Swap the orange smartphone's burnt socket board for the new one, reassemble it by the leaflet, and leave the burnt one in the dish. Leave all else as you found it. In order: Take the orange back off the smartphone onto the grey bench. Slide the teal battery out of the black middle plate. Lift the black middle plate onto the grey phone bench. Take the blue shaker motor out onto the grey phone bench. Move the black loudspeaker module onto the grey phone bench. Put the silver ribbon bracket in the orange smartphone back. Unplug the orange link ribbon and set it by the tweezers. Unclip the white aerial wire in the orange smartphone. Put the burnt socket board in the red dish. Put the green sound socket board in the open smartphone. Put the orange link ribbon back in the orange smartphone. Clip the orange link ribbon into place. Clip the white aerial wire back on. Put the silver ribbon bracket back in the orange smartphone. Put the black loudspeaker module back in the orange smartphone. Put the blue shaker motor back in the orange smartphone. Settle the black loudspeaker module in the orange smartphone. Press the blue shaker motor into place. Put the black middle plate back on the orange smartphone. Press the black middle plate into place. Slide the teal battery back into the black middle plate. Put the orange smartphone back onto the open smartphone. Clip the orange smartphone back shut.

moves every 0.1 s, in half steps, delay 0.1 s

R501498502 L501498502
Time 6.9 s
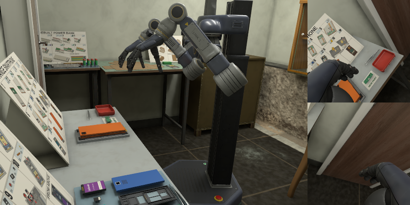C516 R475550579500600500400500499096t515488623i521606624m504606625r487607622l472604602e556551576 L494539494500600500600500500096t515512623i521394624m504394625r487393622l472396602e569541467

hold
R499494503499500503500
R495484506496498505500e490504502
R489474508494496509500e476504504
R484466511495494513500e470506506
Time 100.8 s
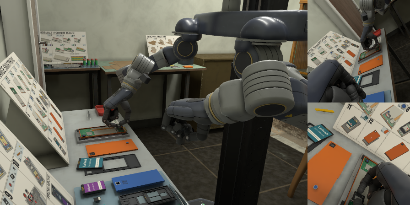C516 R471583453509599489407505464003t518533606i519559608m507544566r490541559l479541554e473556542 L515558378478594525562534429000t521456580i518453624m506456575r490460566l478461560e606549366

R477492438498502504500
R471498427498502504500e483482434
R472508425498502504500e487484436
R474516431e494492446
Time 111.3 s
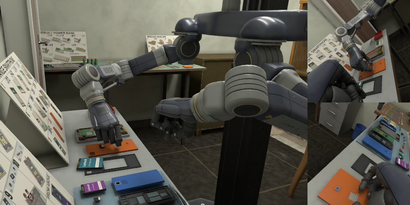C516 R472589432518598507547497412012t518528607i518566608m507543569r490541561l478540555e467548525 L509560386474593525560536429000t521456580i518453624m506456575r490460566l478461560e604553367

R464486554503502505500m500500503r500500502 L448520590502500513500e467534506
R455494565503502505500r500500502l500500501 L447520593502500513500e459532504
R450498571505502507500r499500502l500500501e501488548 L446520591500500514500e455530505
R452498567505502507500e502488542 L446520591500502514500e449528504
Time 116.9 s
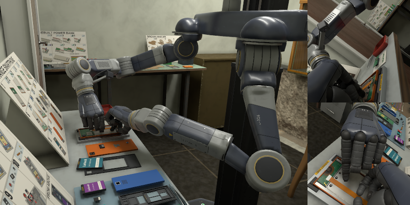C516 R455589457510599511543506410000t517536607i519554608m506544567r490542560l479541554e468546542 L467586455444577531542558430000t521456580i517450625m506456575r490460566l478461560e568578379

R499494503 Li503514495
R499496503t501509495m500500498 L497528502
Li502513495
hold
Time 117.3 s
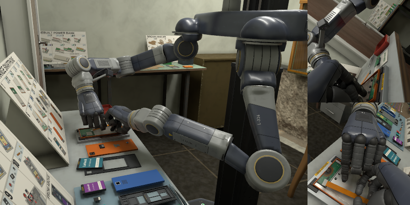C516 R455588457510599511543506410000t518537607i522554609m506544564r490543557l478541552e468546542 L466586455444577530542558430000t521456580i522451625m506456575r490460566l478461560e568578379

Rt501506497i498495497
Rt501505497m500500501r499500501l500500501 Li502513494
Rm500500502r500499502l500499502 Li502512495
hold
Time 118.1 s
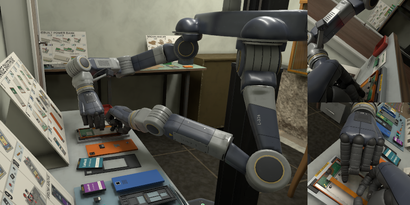C516 R455588457510599511543506410000t518537607i519554608m506544567r490541560l478540554e468546542 L467586455444577531542558430000t521456580i517450625m506456575r490460566l478461560e568578379

Li503515493
Li503516493
hold
R500498500
R500494500
R500492500 Li503517493
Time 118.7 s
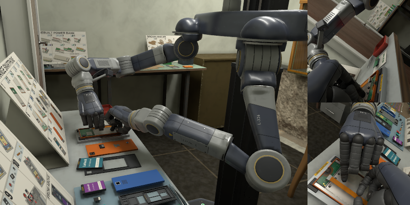C516 R455587457510599511543506410000t518537607i519554608m506544568r490541560l478540554e468546541 L467586455444577531542558430000t521456580i517450625m506456575r490460566l478461560e568577379

R499492503
R499492503
hold
R500500500
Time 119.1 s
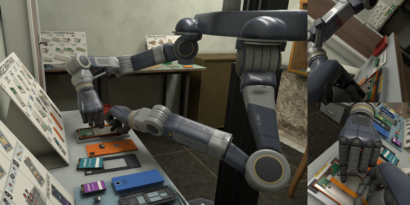C516 R455586457510599511543505410000t518537607i519554608m506544568r490541560l478540554e468545542 L467586455444577531542558430000t521456580i517452625m506456575r490460566l478461560e567578379

Li503515494
hold
R497496502
R492488506 Li503514494
R481486515496500501500
R468490527492500498500e505496521
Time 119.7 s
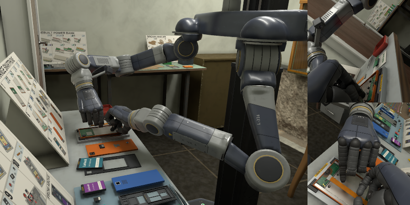C516 R454584458510599511543506410000t518537607i519554608m506544568r490541560l478540554e467544542 L467586455444577531542558430000t521456580i517452624m506456575r490460566l478461560e567578379

R454496539489500498500e506500523
R443498547487500499500e508504521
R441508548488500496500e507504517
R446520545488502496500
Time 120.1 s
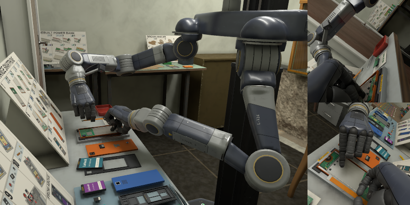C516 R444583465511599503543498410000t518537607i519554608m506544568r490541560l478540554e469544546 L467586455444577531542558430000t521456580i517452624m506456575r490460566l478461560e567578379

R461530532492500498500
R480534516 Li503513494
R493530505 Li502512495
R498524501
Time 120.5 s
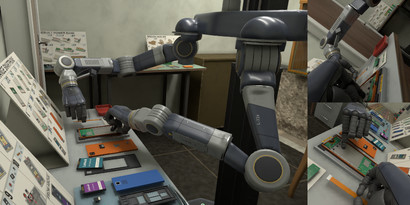C516 R436589472513599496543491410000t518537607i519554608m506544568r490541560l478540554e470547547 L467586455444577530542558430000t521456580i517453624m506456575r490460566l478461560e567578379

R500516500 Li502511495
R500510500 Li498511495
Li496511495
R502502499 Li495509496
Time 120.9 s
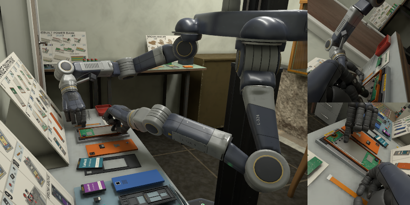C516 R435593472513599497543492410000t518537606i519554608m506544568r490541560l478540554e470549547 L466585455444577531542559431000t521456580i524454624m506456575r490460566l478461560e567578379

Rt501504499i501495497l501500501 Li497510495
hold
hold
Rt500502499i500497498 Li502512494
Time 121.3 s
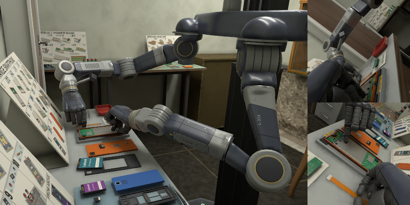C516 R436593472512599497543492410000t518537606i519554608m506544568r490541560l479540555e470549547 L467586455445577531542558430000t521456580i517451625m506456575r490460566l478461560e568578379

Rt500500499i499500500l500500499
Rt500498500i500502500 Li503514494
Rt500497500i500503500 Li502512495
R498502501t500495501i500505500 Li502513495
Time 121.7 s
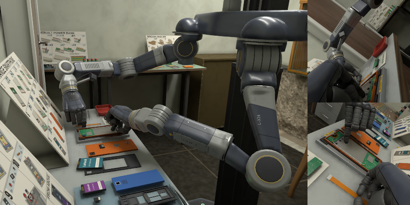C516 R436593472512599497543492410000t517537606i519555608m506544568r490541560l479540555e470549547 L467586455445577531542558430000t521456580i517451625m506456575r490460566l478461560e568578379

Rt500491501i499510500m500500502r500500501l500500502 Li503514494
Rt500490502i499510500r500499503 Li503513494
Rt500490502i498509499m500499505r500499504 Li503514494
Rt500492501i499503500r500499504l500500502
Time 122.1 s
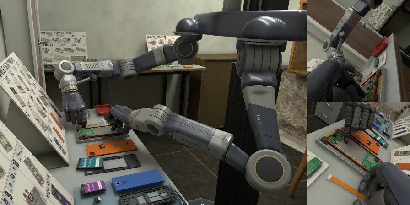C516 R436593472512599497543492410009t517530606i518564608m506544569r490541561l478540555e470549547 L467586455445577531542558430000t521456580i517451625m506456575r490460566l478461560e568578379

Ri500499500m500500504r500500502
Rm500500502r500500502l500500502
Rt499498500
Ri500499500
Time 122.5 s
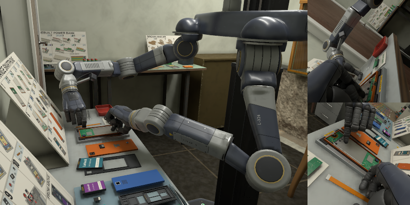C516 R436592472512599497543492410015t518524606i518566608m506543574r490540565l478540558e470548547 L467586455445577531542558430000t521456580i517452625m506456575r490460566l478461560e568578379

Rt499500500
Rl501499501
Rt500501500
hold
Rt500501501
Rt500501501
Rt500501501 Li503514494
Rt500501502
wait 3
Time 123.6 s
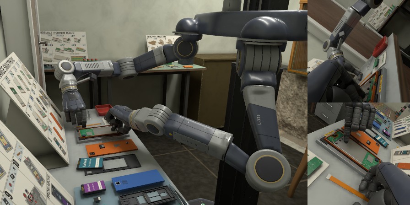C516 R435592473512599497543492410012t517527606i518565608m506543574r490540566l479539559e470548547 L467586456445577531542558430000t521456580i517452625m506456575r490460566l478461560e568578379

hold
hold
Rt500501501
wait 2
R499502498
R499496498
R501486497
R504474495500496500500t500501499
R508468487501488502500 Li503514494
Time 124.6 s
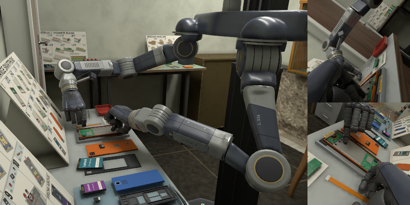C516 R436591472512599497543492410012t517528608i518565608m506543574r490540566l479539559e470548547 L467586456445577531542558430000t521456580i517452625m506456575r490460566l478461560e568578379

R512472479502472503500
R515482475505452504500e474462445
R517492471506440505500e473460426
R520496469507438507500e479466420
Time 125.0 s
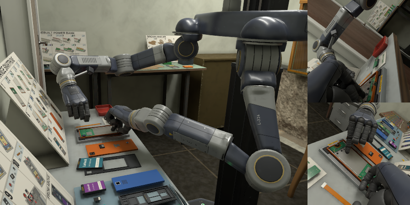C516 R438585469510599502562495421011t517529606i518565608m506543574r490540566l479539559e466542540 L467586456445577531542558430000t521456580i517452625m506456575r490460566l478461560e568578379

R522500468509438506500e488472416
R522500468509438506500e493470417
R521502471507438507500
R516502474507438507500
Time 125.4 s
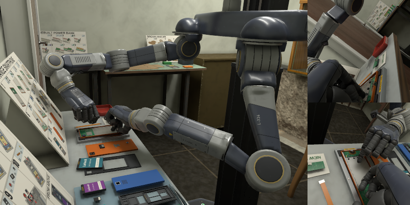C516 R443585462502599511591502459011t517529606i518565608m506543574r490540566l479539559e463535522 L467586456445577531542558430000t521456580i517452625m506456575r490460566l478461560e567578379

R514506478506450505500
R512510482504474502500
R508512490
hold
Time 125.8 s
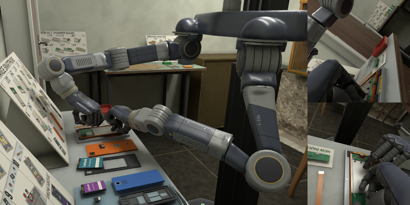C516 R446586457494599514600507493011t517529606i518565608m506543574r490540566l479539559e464533509 L467586455445577531542558430000t521456580i517452625m506456575r490460566l478461560e567578379

hold
hold
R499504503t500504500i500495500 L494528499
R500508507
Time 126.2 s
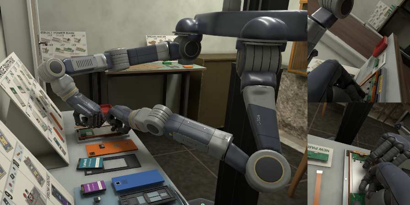C516 R446587456494599514600507493011t517529606i518565608m506543574r490540566l479539559e464533508 L467586455445577531542558430000t521456580i517452625m506456575r490460566l478461560e568578379

R499510506t500504500i500495500
R499508503t500503500i501495500
hold
Rt500502500i500497500
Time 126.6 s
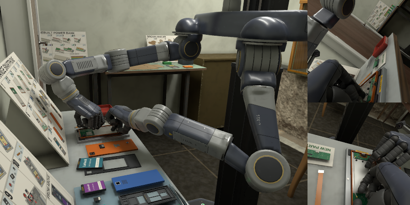C516 R446588457494599514600507493003t517534607i518559608m506543574r490540566l479539559e464534509 L467586456445577531542558430000t521456580i517452624m506456575r490460566l478461560e567578379

Rt500502500i500498500
Rt500502500
Rt500498499
R498502501t501501498i501497498m500500499r500500499
Rt500502500i500500499m500501500r500501500
R500504500t500502500i500498499
R500506500t500504498i500496498m500500498r500501498l500500498
